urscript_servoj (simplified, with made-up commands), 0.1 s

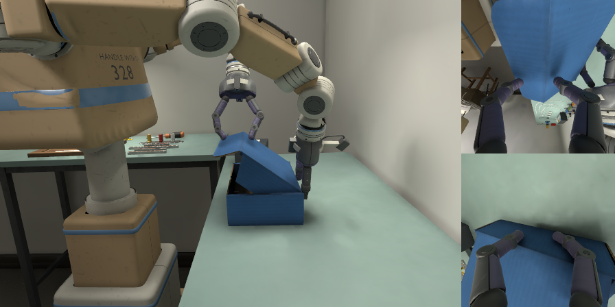R joints 92 -5 -132 48 -33 41 -105, 486 -19 51, -7 40 -91, -2 -92 -40, 50, tips 0 -34 146, 0 33 147. L joints 106 15 -103 109 -51 11 9, 339 5 177, -3 -43 -90, 100 1 -4, 51, tips 0 35 146, 0 -33 147. Torso joints 556. Base. Camera 382 -760 320, -8 97 -24, 100 7 -5
right: servoj([1.6019, -0.0896, -2.2965, 0.8307, -0.5717, 0.7098, -1.8385])
right: rq_move(154)
right: set_thumb([0.000, -0.034, 0.146])
right: set_index([0.000, 0.033, 0.147])
left: servoj([1.8587, 0.2693, -1.7985, 1.8967, -0.8902, 0.1875, 0.1611])
left: rq_move(152)
left: set_thumb([0.000, 0.035, 0.146])
left: set_index([0.000, -0.033, 0.147])
set_torso([0.556])
set_base([0.000, 0.000, 0.0000])

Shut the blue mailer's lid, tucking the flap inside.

right: servoj([1.5920, -0.0843, -2.2954, 0.8403, -0.5667, 0.6938, -1.8402])
right: rq_move(155)
right: set_thumb([0.000, -0.033, 0.146])
left: servoj([1.8470, 0.2631, -1.8173, 1.9702, -0.8841, 0.0450, 0.1751])
left: rq_move(151)
left: set_thumb([0.000, 0.034, 0.146])
set_base([0.000, 0.000, 0.0001])
